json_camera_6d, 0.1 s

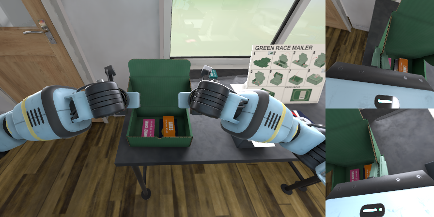R 105 -31 508, -1 -6 100, 100 -1 0, 3. L -128 -32 504, 0 -6 100, 100 -1 0, 3. Base. Head 0 46. Camera 509, 0 -69 -72
{"right": {"position": [0.105, -0.031, 0.508], "rotation": [-0.008, -0.998, -0.056, 1.000, -0.008, 0.005], "gripper": 0.003}, "left": {"position": [-0.128, -0.032, 0.504], "rotation": [-0.007, -0.998, -0.062, 1.000, -0.007, -0.004], "gripper": 0.003}, "base": [0.000, 0.000, 0.000], "head": [0.001, 0.802]}

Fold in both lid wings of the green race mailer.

{"right": {"position": [0.103, -0.018, 0.506], "rotation": [0.020, -0.984, -0.178, 0.999, 0.025, -0.025], "gripper": 0.000}, "left": {"position": [-0.128, -0.018, 0.502], "rotation": [-0.040, -0.982, -0.183, 0.999, -0.046, 0.029], "gripper": 0.000}, "base": [0.000, 0.000, 0.000], "head": [0.002, 0.801]}
